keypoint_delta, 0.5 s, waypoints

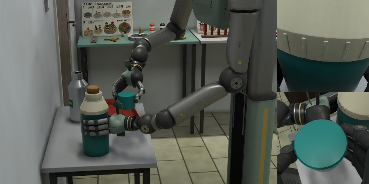R -60 602 1741, -24 57 -79, -95 1 30, 64, tips 0 -43 145, 23 34 147, 0 39 147, -23 39 147. L -191 674 1666, -93 9 35, 35 0 94, 95, tips 0 58 145, 23 -54 147, 0 -55 147, -23 -55 147. Base. Camera 801, -1 31 95, 100 2 0

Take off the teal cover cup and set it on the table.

R530620480486500504514500496t500533492i500482497m500479497r500479497 L500499499495500486506500514t500466499i500520500m500521500r500521500 B500500500
